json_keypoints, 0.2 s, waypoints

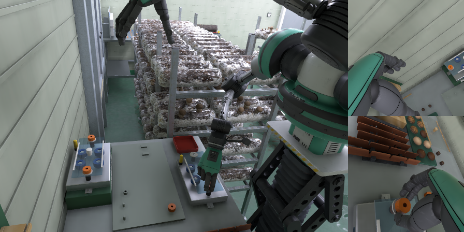R 290 -57 84, 0 -1 -100, 56 83 0, 30, tips 15 23 125, 24 68 125, 6 68 125, -10 43 57, -22 42 52. L 533 -50 606, 0 0 -100, -100 0 0, 96, tips 15 12 123, 21 -106 124, 4 -106 125, -13 -107 122, -28 -104 102. Base. Camera 603 526 720, -22 -85 -48, -97 22 6
{"right": {"points": [290.0, -56.4, 203.7, 276.1, -77.8, 83.8, 304.2, -36.5, 83.6], "thumb": [15.2, 23.2, 124.5], "index": [23.5, 68.4, 125.3], "middle": [6.2, 67.9, 124.9], "ring": [-10.1, 43.2, 56.5], "little": [-21.9, 41.9, 51.6]}, "left": {"points": [532.7, -50.4, 726.0, 474.7, -50.2, 606.0, 590.7, -50.1, 606.0], "thumb": [15.0, 12.0, 123.1], "index": [21.1, -105.7, 124.2], "middle": [4.0, -106.2, 125.3], "ring": [-12.6, -106.9, 121.5], "little": [-28.1, -104.4, 102.2]}, "base": [0.0, 0.0, 0.000]}

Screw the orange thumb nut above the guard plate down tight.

{"right": {"points": [290.9, -58.6, 204.4, 287.8, -83.5, 84.3, 294.6, -32.9, 84.5], "thumb": [15.3, 22.7, 124.5], "index": [23.5, 68.5, 125.3], "middle": [6.2, 69.0, 124.9], "ring": [-10.1, 42.2, 60.5], "little": [-21.9, 40.9, 54.6]}, "left": {"points": [533.1, -50.4, 725.8, 475.0, -50.2, 605.9, 591.0, -50.2, 605.8]}, "base": [-0.1, -0.2, 0.000]}
